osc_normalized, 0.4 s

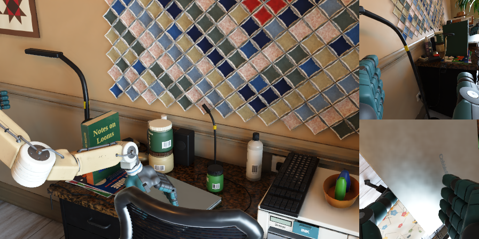R 415 -693 854, 32 -25 -91, 71 -57 41, 92, tips 0 -61 180, 43 57 183, 14 57 183, -14 57 183, -43 57 183. L 587 352 995, 52 -85 -7, -85 -49 -21, 156, tips 0 97 180, 43 -93 183, 14 -93 183, -14 -93 183, -43 -93 183. Camera -656 -1390 1716, 81 45 -38, 48 -88 -1

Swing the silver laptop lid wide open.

[0.055, -0.014, 0.078, 0.000, 0.000, 0.000, -0.18, 0.000, 0.007, 0.003, 0.000, 0.000, 0.000, 0.000, 0.000, 0.000, 0.000, 0.000, 0.000, 0.000, 0.000, 0.000, 0.000, -0.002, 0.000, 0.000, 0.000, 0.000, -1.00, 0.000, 0.000, 0.000, 0.000, 0.000, 0.000, 0.000, 0.000, 0.000, 0.000, 0.000, 0.000, 0.000, 0.000, 0.000]
